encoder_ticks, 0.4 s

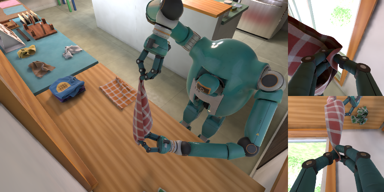R joints 132 48 -79 71 -81 93 139, 544 -90 1347, 53 2 -85, -5 100 -1, 0, tips 0 -2 142, 12 7 145, -12 5 145. L joints 50 27 -57 76 -113 -29 74, 610 -42 1003, 67 -65 34, 70 72 0, 0, tips 0 3 142, 12 -7 145, -12 -6 144. Torso joints 487. Base. Camera 868 252 1761, -46 -49 -74, -72 69 0
3549,2599,1152,2856,1121,3104,3633,0,0,-2,142,12,7,145,-12,5,145,2622,2356,1396,2916,759,1719,2890,0,0,3,142,12,-7,145,-12,-6,144,487,0,0,2048

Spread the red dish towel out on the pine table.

3527,2619,1164,2884,1135,3103,3521,0,0,18,129,12,-12,135,-12,-13,135,2475,2268,1698,3066,782,2125,2672,0,0,-17,129,12,12,135,-12,11,135,487,0,0,2048
